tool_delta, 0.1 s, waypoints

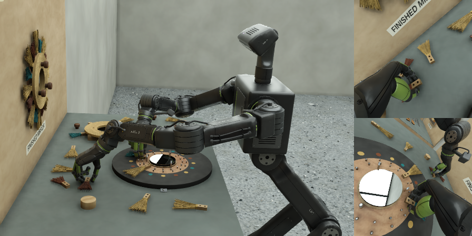R -102 708 1663, 0 100 0, -33 0 -94, 11, tips 14 34 124, 23 60 125, 6 60 125, -10 43 56, -22 41 51. L -281 724 1455, 0 100 1, 100 0 4, 20, tips 15 -29 124, 23 -65 125, 6 -65 125, -10 -40 66, -22 -39 59. Base. Camera 1580, 2 31 95, 100 -6 0

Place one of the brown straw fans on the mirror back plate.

R500500501500500500489t501509498i500495499m500495498r500500500l501499501 L499500501500500500495t500496500i500505500m500504500r500500499l500500500 B500499500
